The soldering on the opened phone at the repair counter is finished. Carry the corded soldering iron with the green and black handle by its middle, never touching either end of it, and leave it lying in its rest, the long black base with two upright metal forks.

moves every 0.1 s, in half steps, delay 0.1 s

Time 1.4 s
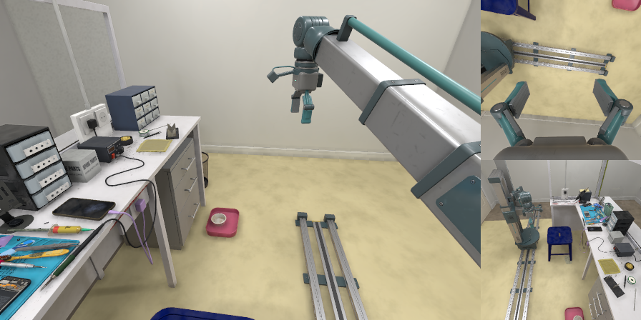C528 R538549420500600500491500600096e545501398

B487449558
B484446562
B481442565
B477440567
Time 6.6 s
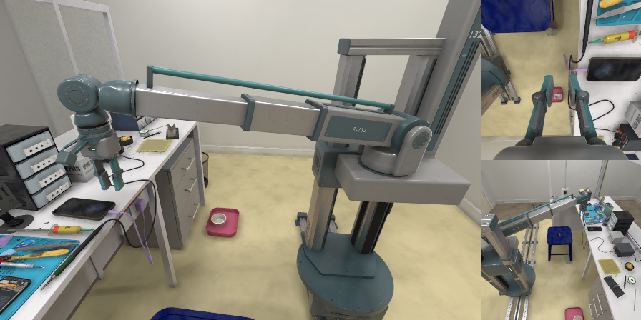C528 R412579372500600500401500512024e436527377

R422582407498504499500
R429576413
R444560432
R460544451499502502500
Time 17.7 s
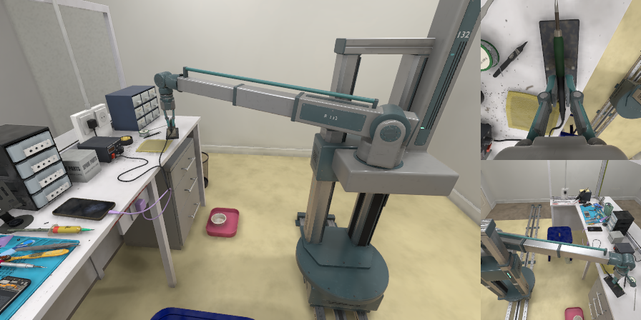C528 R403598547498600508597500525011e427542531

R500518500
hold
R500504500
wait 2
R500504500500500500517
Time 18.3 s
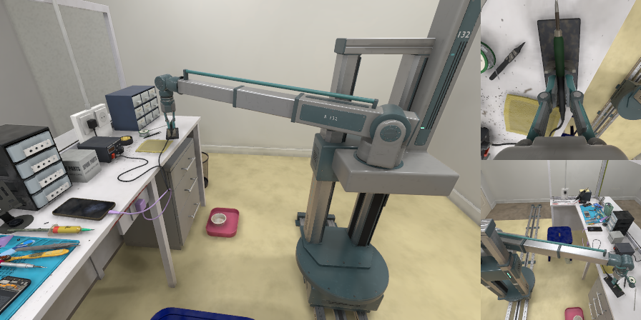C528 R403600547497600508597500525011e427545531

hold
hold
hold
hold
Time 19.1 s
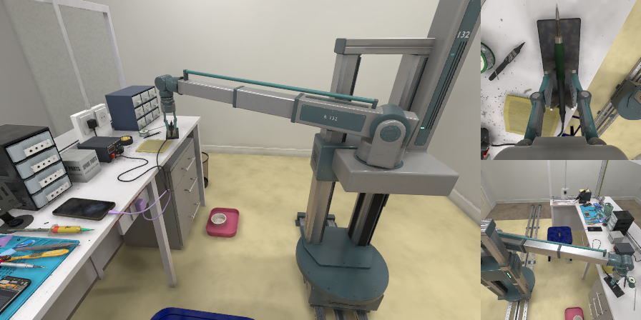C528 R403600547497600508597500524028e427545531

R502426494
R511402482501500498540
R524388465501500498540
R538390446500500500540
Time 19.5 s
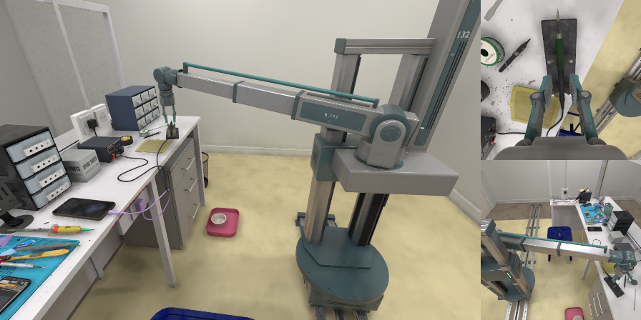C528 R404589545498600508597500525029e427537530

R548400434500500500540
R546418438500500500540
R537442450500500500538
R524462467
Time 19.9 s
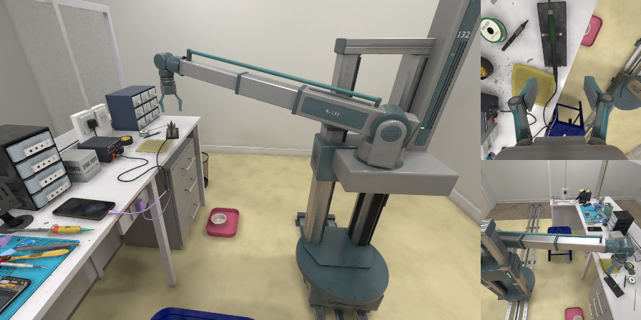C528 R410574536498600508597500524078e433523522

hold
R505492491
hold
hold
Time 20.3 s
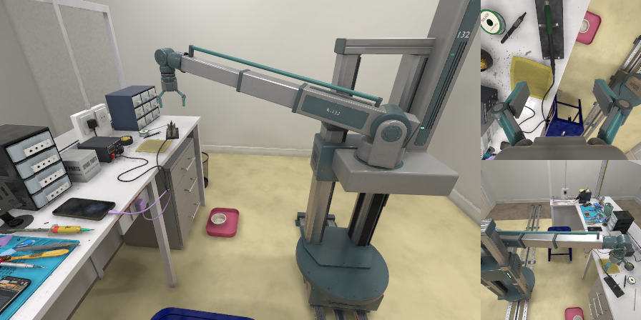C528 R413571533498600508597500525096e436519518

hold
hold
hold
hold
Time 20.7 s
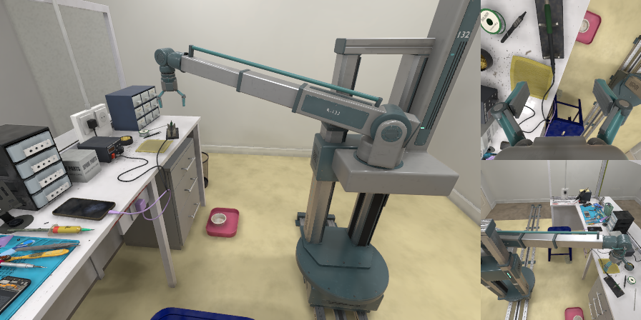C528 R413571533498600508597500524096e436519518

hold
hold
hold
hold
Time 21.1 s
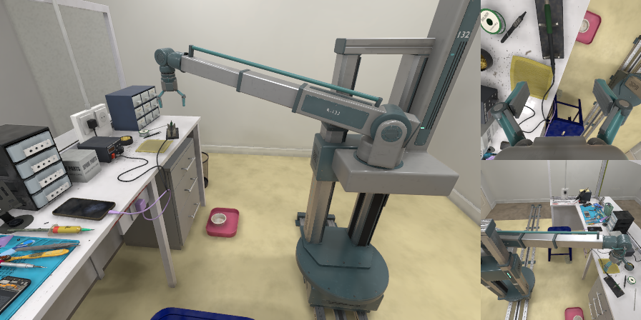C528 R413571533498600508597500524096e436519518

done
